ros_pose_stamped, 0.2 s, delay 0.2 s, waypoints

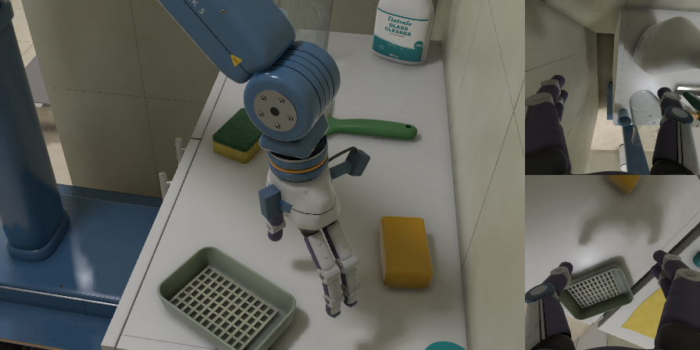R 605 -488 74, 10 0 -99, 67 -74 7, 115, tips 0 -67 146, 12 65 147, -12 65 147. L 659 225 179, 0 0 -100, 0 -100 0, 126, tips 0 75 145, 12 -74 147, -12 -74 147. Camera 637 -953 615, -13 74 -66, 98 18 0
right_pose: {position: {x: 0.6052, y: -0.4884, z: 0.0735}, orientation: {x: 0.931, y: 0.361, z: 0.047, w: 0.021}}
right_gripper: {position: 0.1146}
right_thumb: {thumb_x: 0.0000, thumb_y: -0.0670, thumb_z: 0.1456}
right_index: {index_x: 0.0115, index_y: 0.0646, index_z: 0.1467}
right_middle: {middle_x: -0.0115, middle_y: 0.0647, middle_z: 0.1468}
left_pose: {position: {x: 0.6591, y: 0.2249, z: 0.1794}, orientation: {x: 1.000, y: 0.000, z: -0.002, w: 0.000}}
left_gripper: {position: 0.1261}
left_thumb: {thumb_x: 0.0000, thumb_y: 0.0752, thumb_z: 0.1454}
left_index: {index_x: 0.0115, index_y: -0.0741, index_z: 0.1465}
left_middle: {middle_x: -0.0115, middle_y: -0.0741, middle_z: 0.1465}

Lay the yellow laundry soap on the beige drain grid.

right_pose: {position: {x: 0.6498, y: -0.4500, z: 0.0735}, orientation: {x: 0.969, y: 0.233, z: 0.082, w: 0.014}}
right_gripper: {position: 0.1158}
right_thumb: {thumb_x: 0.0000, thumb_y: -0.0664, thumb_z: 0.1456}
right_index: {index_x: 0.0115, index_y: 0.0656, index_z: 0.1465}
right_middle: {middle_x: -0.0115, middle_y: 0.0656, middle_z: 0.1467}
left_pose: {position: {x: 0.6589, y: 0.2248, z: 0.1795}, orientation: {x: 1.000, y: 0.000, z: -0.001, w: 0.000}}
